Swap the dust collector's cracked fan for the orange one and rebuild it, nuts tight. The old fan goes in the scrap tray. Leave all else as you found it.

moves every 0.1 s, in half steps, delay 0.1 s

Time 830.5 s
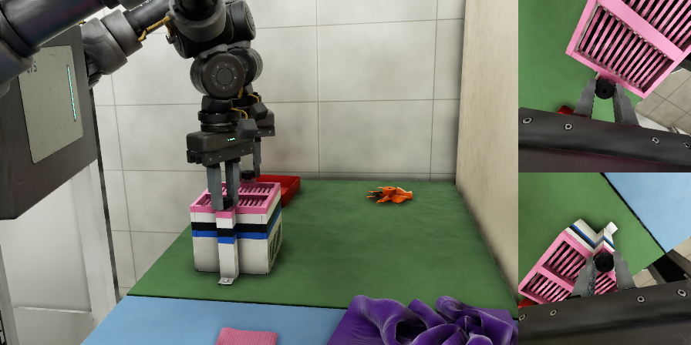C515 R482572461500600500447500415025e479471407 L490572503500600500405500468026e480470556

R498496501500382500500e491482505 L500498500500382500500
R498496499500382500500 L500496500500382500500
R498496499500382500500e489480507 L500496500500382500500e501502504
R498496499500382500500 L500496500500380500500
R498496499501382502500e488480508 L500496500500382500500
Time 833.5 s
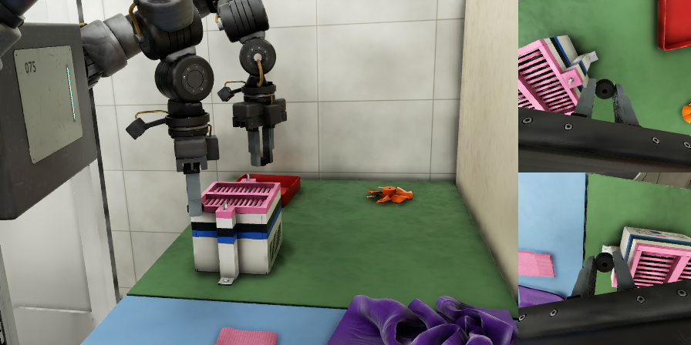C515 R467574455500600499486501599025e468455414 L499570515500600500575501566026e478475568

R435606512501514502500e573626540 L514624519501570498500e533578499
R452606515500514500500e574650529 L509622510501568498500e531578492
R472592512502510499500e558642515 L503602503500556500500e524566489
R485572506502508499500e535612507 L501580502500542500500
R492546502e519572501 L500550500499526498500
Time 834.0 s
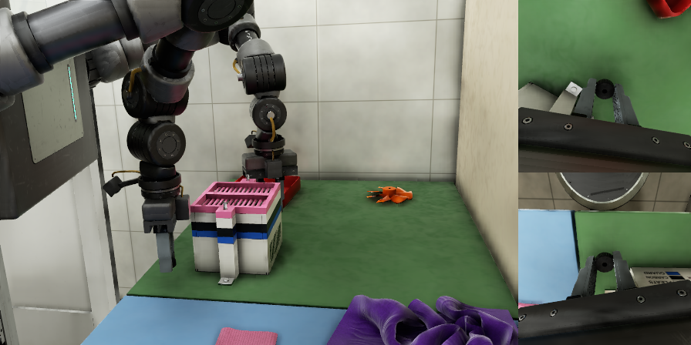C515 R455600457499600500497500600025e484489422 L502600519500600500599500515026e486495567

R496530501499502498500e513546501 L498530501499514498500
L499512498499506498500
R500506500 L499504498500502500500
L500500500
hold
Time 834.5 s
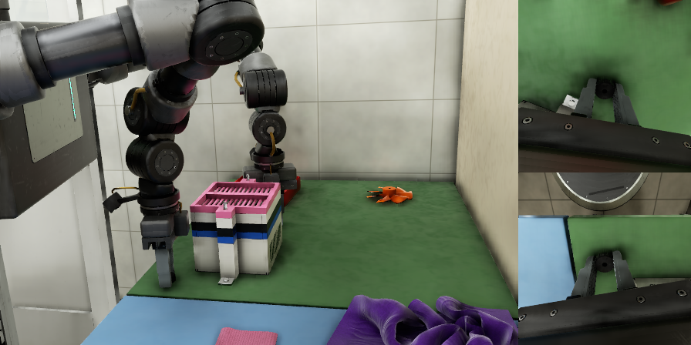C515 R454604458500600500498500600025e486495423 L502604519500600500600500508026e487498567

hold
R500500500500500500519 L500500500500500500518
hold
hold
hold
hold
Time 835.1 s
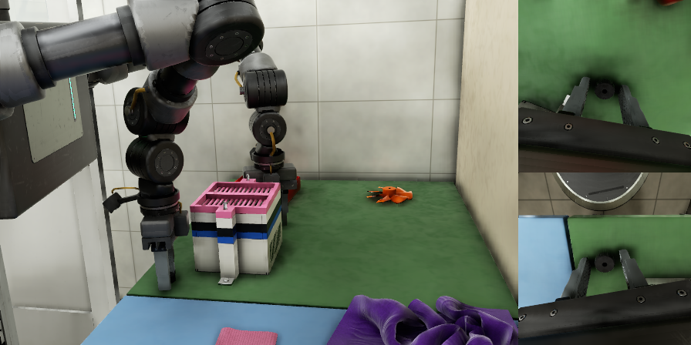C515 R454604458500600500498500600044e486495423 L502604519500600500600500508044e487498567

hold
R500490500 L500490500
R500472500500502500500 L500474500
R501444498500522500500 L496452499500504500500
R503418497500558500500 L485430498500510500500
R509398493500588500500 L475414492500516500500
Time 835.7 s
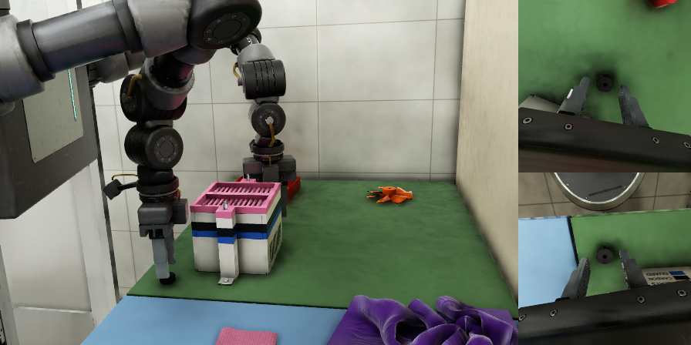C515 R455596457500600500509500600044e485490421 L501598519500600500600500506044e486495568

R516388491500604500500e464394445 L465406485500520500500e475426501
R534388487500610500500e461398432 L462408475500520500500e476424490
R552396484500612500500e461416426 L463412463500520500500
R572422489501608502500e473448433 L469428455501520502500
R587454501501602502500 L478448450501518502500
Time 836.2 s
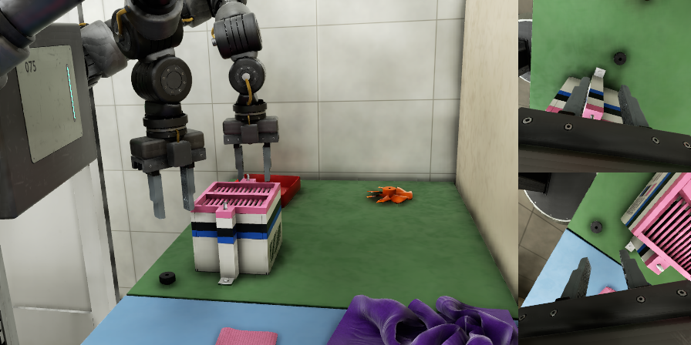C515 R463570455500600500584500554044e477466407 L493575513501600499599499490044e480477567

R592490518500596500500 L489478453501514502500
R579522532498588501500 L496508464500510500500
R556550530498570501500 L500536477500506500500
R528572519499542498500 L501556489500504500500
R508578506499518498500 L501562496
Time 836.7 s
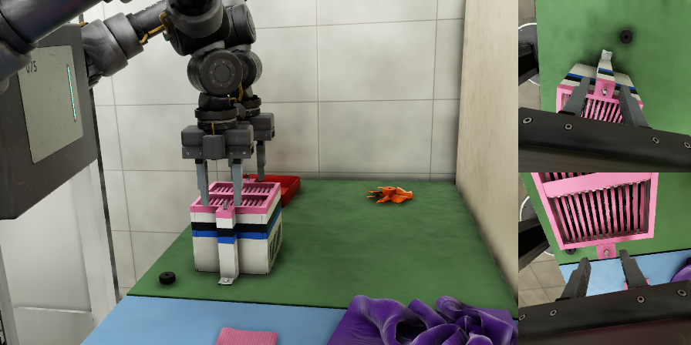C515 R481572460499600500599501484044e479470405 L491575504501600500598499480044e482474558

R498570501e520548519 L501558498
R498552501e514534513 L500544500
R500536500e509524510 L500530500
R498520501 L498518501
L500508500
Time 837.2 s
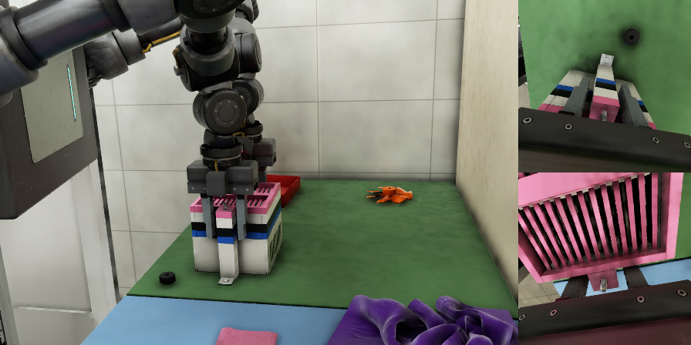C515 R481587460500600500598500479044e484481410 L491587504500600500598500479044e487484556

R500502500
hold
hold
R500500500500502500460 L500500500500502500460
R500500500502502499460 L500500500500502500460
R500500500502500499460 L500500500500500500460
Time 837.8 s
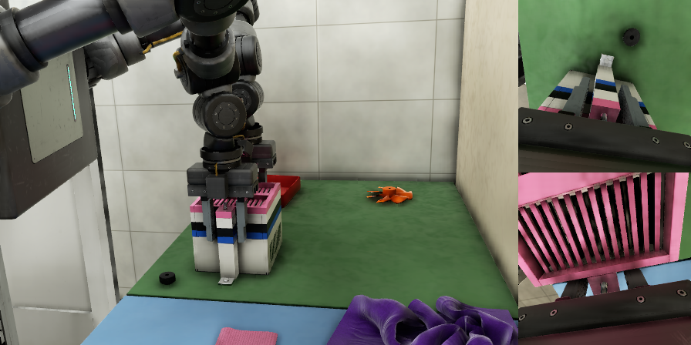C515 R481587460500600500598500479034e484482410 L491587504500600500598500479034e487485556

R499496498500500500466 L500496500500500500466
R500482500 L500484500
R500466500 L500466500
R500452500 L498450501500500500500e483458505
R498442499 L498440501e478454504
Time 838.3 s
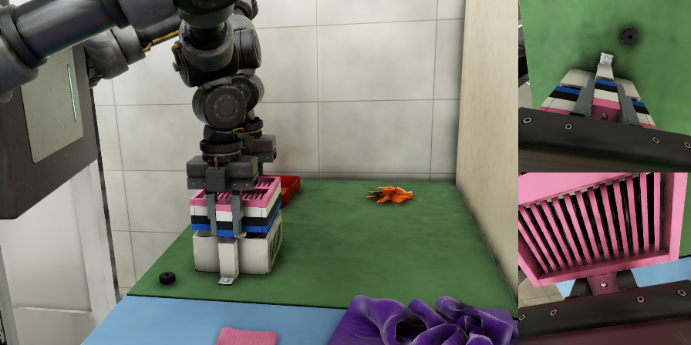C515 R481583460500600500598500479028e483479409 L491583504500600500598500479028e486483556

R499438498 L499438498e475452509
R499438498 L500438500
R500446500 L500446500
R500458500500500500500 L500458500
R500476500 L500476500
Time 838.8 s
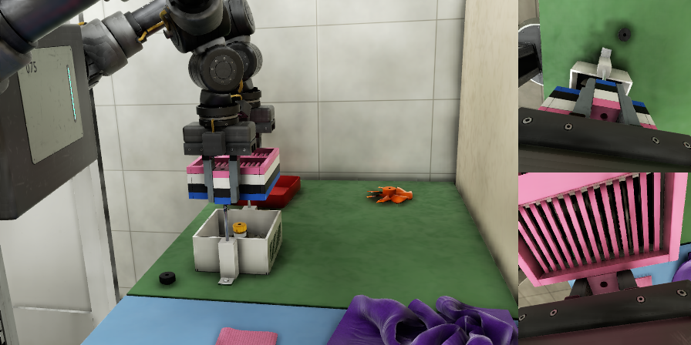C515 R481567460500600500598500479028e478468405 L491568504500600500598500479028e479470558

hold
hold
R500500500
hold
R502492499 L502492499
R510480497 L510478497
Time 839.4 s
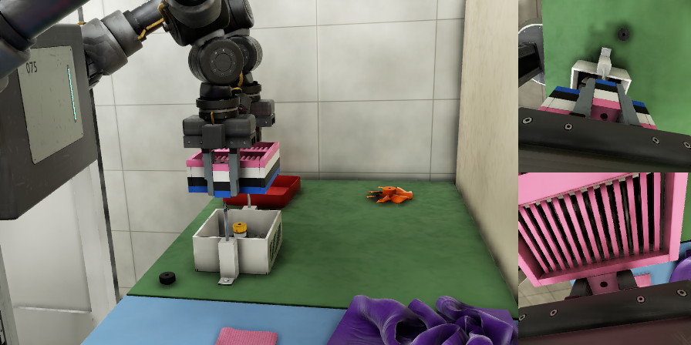C515 R481566460500600500598500479028e477467405 L491566504500600500598500479028e479470559

R529472492 L527472493
R552476486 L552476486
R576490481 L576490481e510500468
R592508479 L592508479e519512457
R596526478 L596526478e528526451
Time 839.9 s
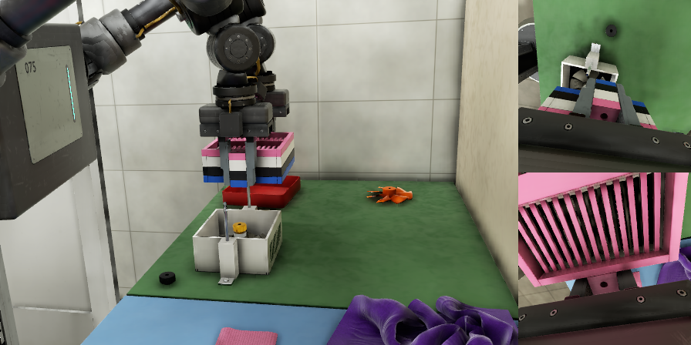C515 R491562458500600500598500479028e476465403 L500562502500600500598500479028e479468555

R592542479 L592542479e532540450
R580558482 L580558482e532550452
R568572483 L568572483e533560456
R555584487 L556584487e531566462
R543592490 L545594490e528570467
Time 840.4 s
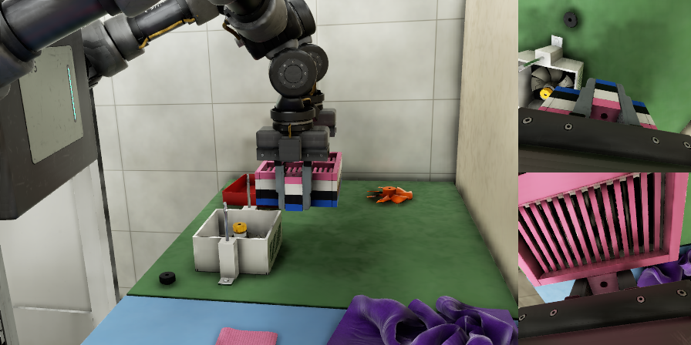C515 R513575453499600500598501480028e483479405 L523575496499600500598501479028e488481540

R529596492 L531598493
R519594495 L519592495
R510582497e518568505 L510582497e517572493
R504566499e513560503 L504566499e513564503
R500546500 L502548499
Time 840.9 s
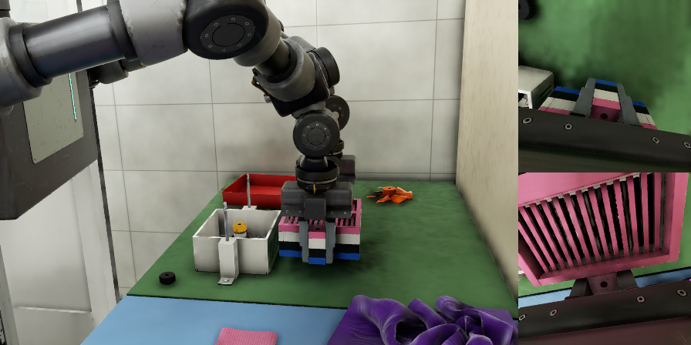C515 R520598451500600500598500479028e488497408 L529598495500600500598500479028e493499536

R500532500 L500532500
R498518501 L498516501
L498506501
hold
L500500500498498501500
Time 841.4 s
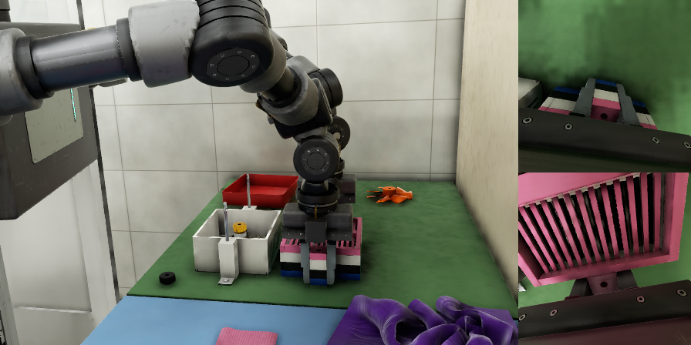C515 R520604451500600500598500479028e489500408 L529604495500600500598500478028e494503536

hold
R500500500500500500516 L500500500500498500516
hold
hold
hold
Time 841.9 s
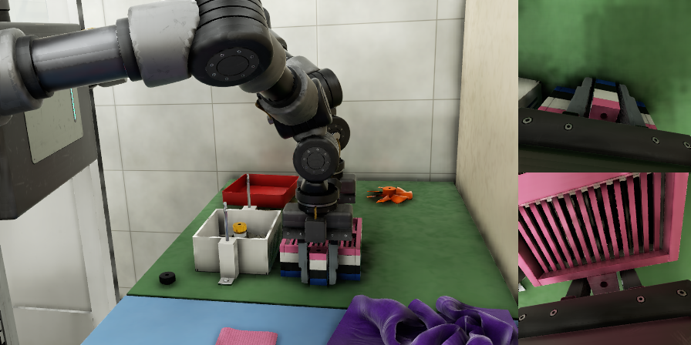C515 R520604451500600500598500479042e489500409 L529604495500600500598500479044e494503536

R500496500 L500496500
R500480500 L500480500
R500458500 L500458500
R500434500 L500436500
R496420501500506500500 L499424502
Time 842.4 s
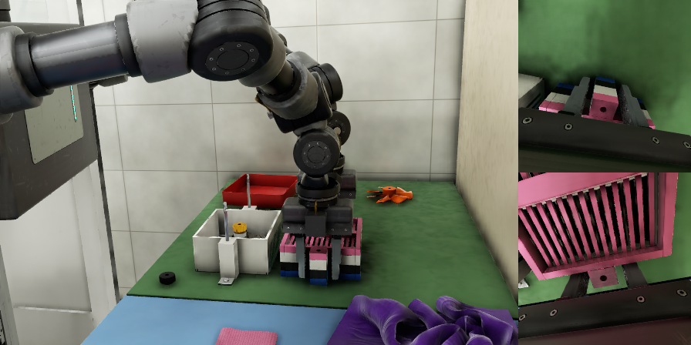C515 R520599451500600500598500479044e488495407 L529599495500600500598500479044e493498537

R490430509500540500500 L496436516
R480450518500578500500 L495458535
R470472527501602502500 L495482564e488476555
R466482534501612502500 L496494582e486482568
R463488537500616500500 L494500578e486490564
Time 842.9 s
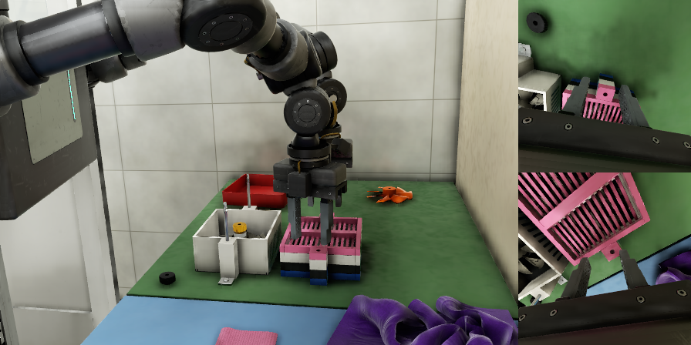C515 R516585454500600500579500439044e487490405 L528587502500600500598500479044e491491544

R461490538500616500500e502512514 L493500558e488496549
R460490536500618500500e500500521 L496500530e492498525
R460492534500618500500e496492524
R460492534500618500500e497492526
R460494536501618502500e495492528
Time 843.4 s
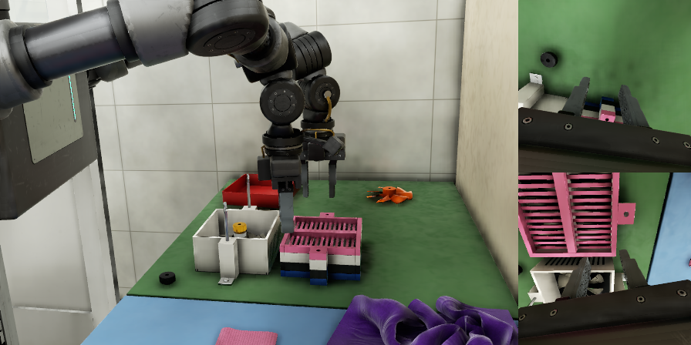C515 R505583464501600500480500402044e487492410 L527587514500600500598500479044e489489554

R461494538501618502500e495494528
R461494538501618502500e492488533
R458494536500618500500e495496528
R460496536500618500500e492492533
R460496536500618500500e494500533 L500500500
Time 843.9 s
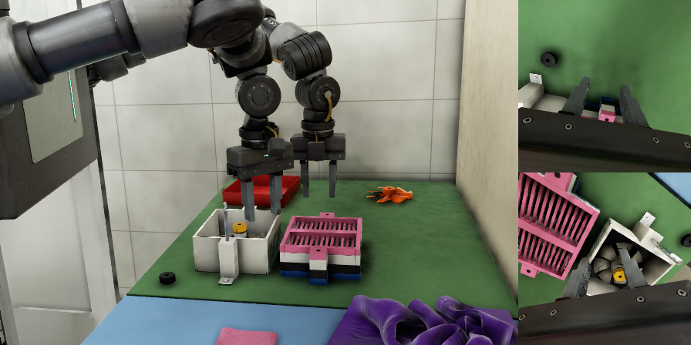C515 R496581473500600500410500457044e486490416 L527587514500600500598500479044e489489554

R462494535501618502500e492496533
R463496533501608502500e493498529
R469496529500594500500e495502526
R480498518500558500500e498506515
R491500507500524500500
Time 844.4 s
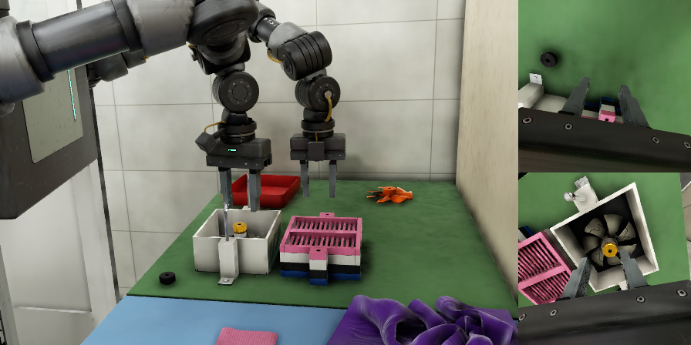C515 R487580481500600500412500548044e484489424 L527587514500600500598500479044e489489554

R498500501
hold
hold
R502524499
R502548499
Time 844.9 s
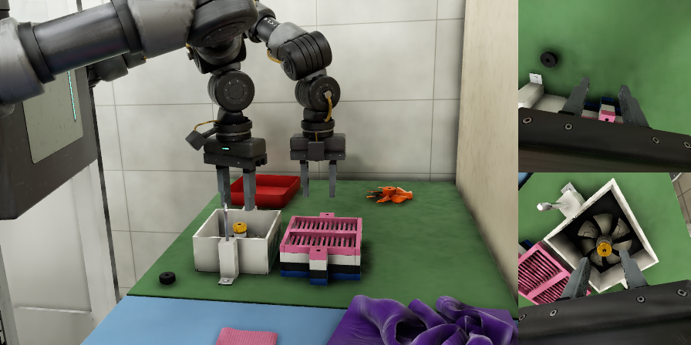C515 R486581482500600500418500557044e484491425 L527587514500600500598500479044e489489554

R500558500
R500548500
R500528500
R500512500
R500502500
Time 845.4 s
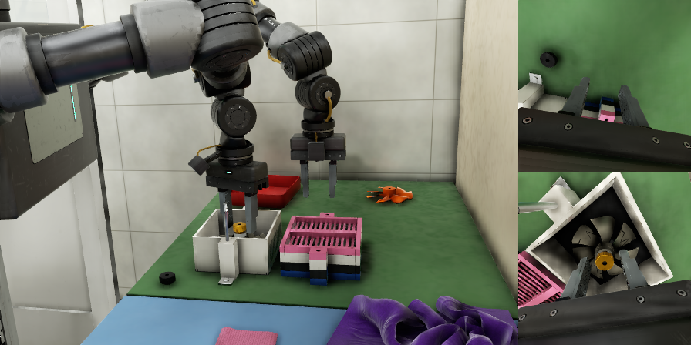C515 R486591482500600500418500557044e486498426 L527587514500600500598500479044e489489554

hold
R500500500500500500460
R500500500500500500460
R500498500500500500460
hold
R500500500500500500472
hold
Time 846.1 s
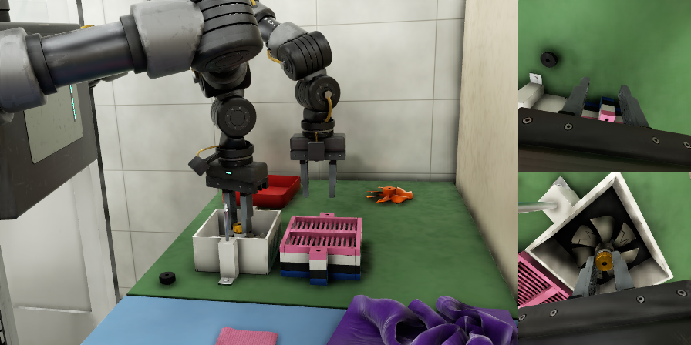C515 R486591482500600500418500557022e486498426 L527587514500600500598500479044e489489554

hold
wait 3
R500500500500454500500
R500500500500408500500e493474506
R500500500500382500500
R500500500500380500500
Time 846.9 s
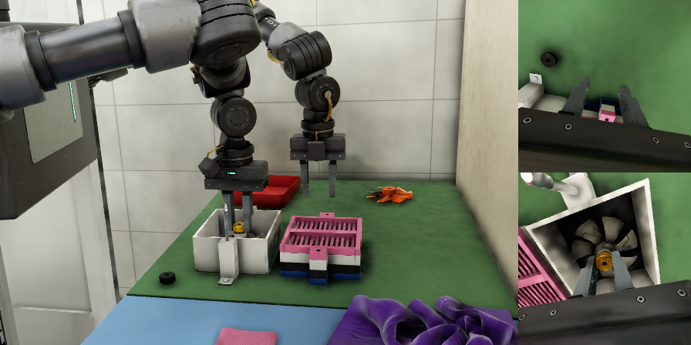C515 R486591482500600500401500510022e485495427 L527587514500600500598500479044e489489554

R500500500500380500500e490470509
R500500500500380500500
R500500500500380500500
R500500500500380500500e487470512
R500500500500382500500e490478509
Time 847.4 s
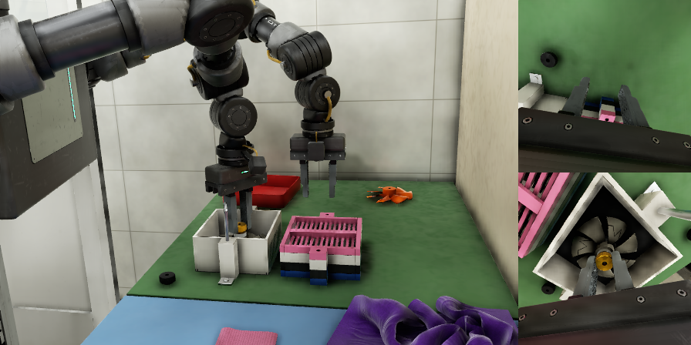C515 R486591482500600500433500426022e483489429 L527587514500600500598500479044e489489554

R500500500500380500500e495490505
R500500500500380500500e501502498
R500500500500380500500
R500500500500380500500e501502498
R500500500500380500500
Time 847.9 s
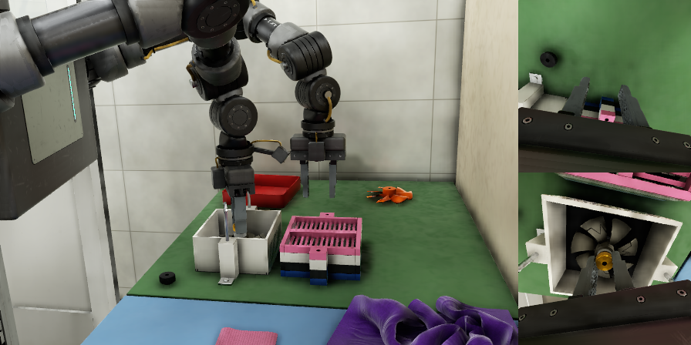C515 R486591482500600500540500408022e481486431 L527587514500600500598500479044e489489554

R500500500500382500500e501502498
R500500500500380500500e501502498
R500500500500380500500e503506497
R500500500500380500500
R500500500500382500500e500500500
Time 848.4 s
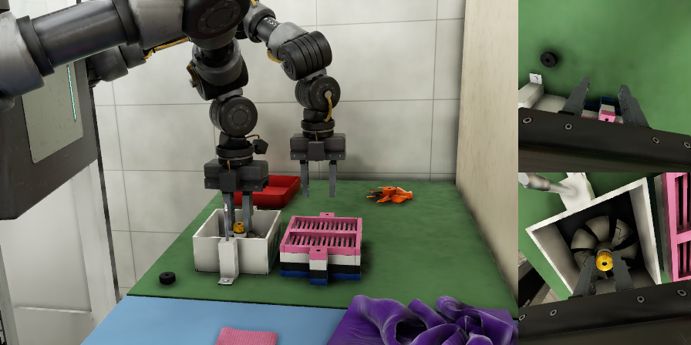C515 R486591482500600500599500488022e481486431 L527587514500600500598500479044e489489554

R500500500500382500500
R500500500500382500500e501502498
R500500500500380500500
R500500500500380500500e503502495
R500500500500380500500
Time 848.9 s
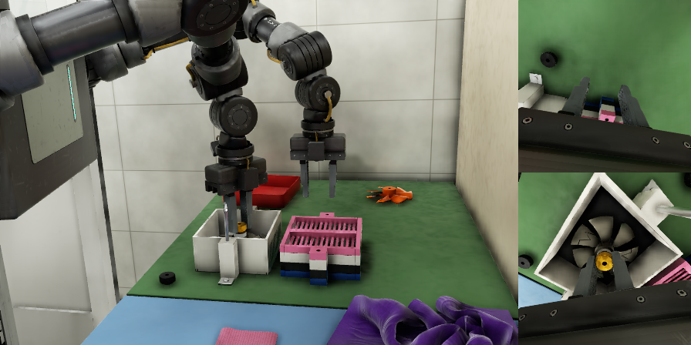C515 R486591482500600500561500579022e481486431 L527587514500600500598500479044e489489554

R500500500500380500500
R500500500500388500500
R500500500500428500500
R500500500500470500500
hold
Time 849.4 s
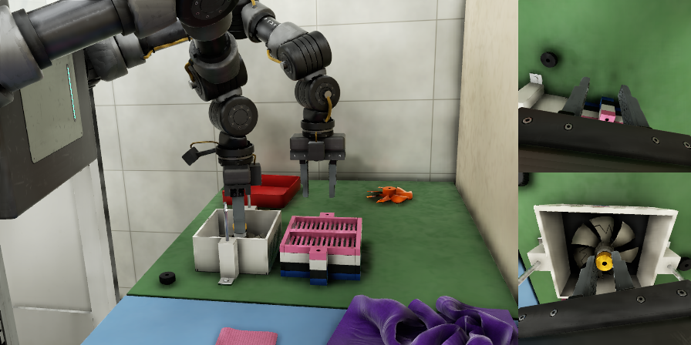C515 R486591482500600500493500600022e479482433 L527587514500600500598500479044e489489554

hold
R500500500500508500510
R500500500500522500500
R500500500500558500500
R500500500500594500500
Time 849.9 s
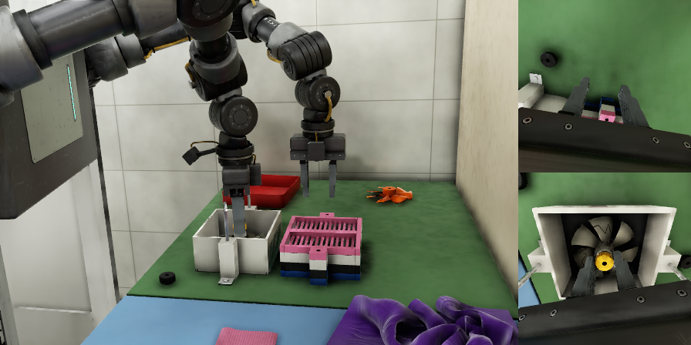C515 R486591482500600500503500600032e479483433 L527587514500600500598500479044e489489554

R500500500500616500500
R500500500500622500500
R499500498500622500500
R500500500500622500500
R500500500500620500500
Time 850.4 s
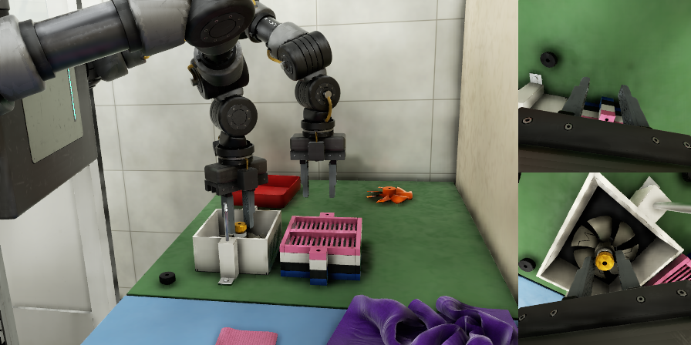C515 R486591482500600500586500552032e483489429 L527587514500600500598500479044e489489554

R500500500500620500500
R500500500500622500500
R500500500500622500500e507524494
R500500500500622500500
R500500500500622500500e503514497
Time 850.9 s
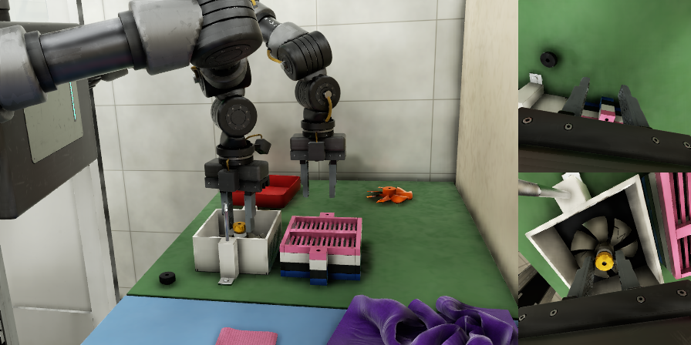C515 R486591482500600500582500443032e486498426 L527587514500600500598500479044e489489554

R500500500500622500500e500502500
R500500500498622501500
R500500500498620501500e500500500
R500500500500622500500
R499500498500622500500e499496502
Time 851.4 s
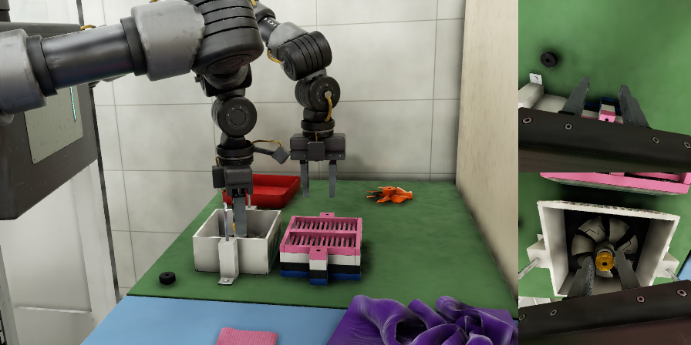C515 R486591482500600500501500400032e486499425 L527587514500600500598500479044e489489554

R499500498500622500500e500498500
R500500500500620500500e497492505
R498500501500620500500e500500500
R500500500500620500500e499496502
R500500500500622500500e500500500
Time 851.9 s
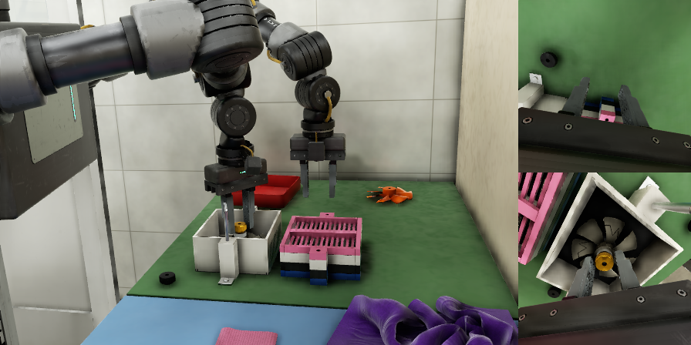C515 R486591482500600500414500450032e486499425 L527587514500600500598500479044e489489554

R500500500500622500500e500502500
R500500500500622500500e500502500
R500500500501622502500e501504498
R500500500501614502500e499496502
R500500500500574500500
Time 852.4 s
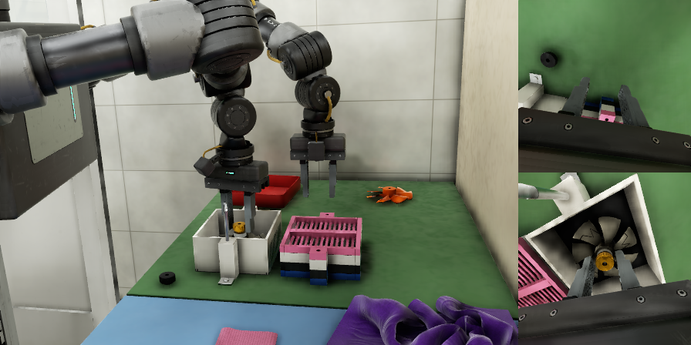C515 R486591482500600500418499558032e486499425 L527587514500600500598500479044e489489554

R500500500500532500500
hold
hold
R500500500500490500468
R500500500500476500500
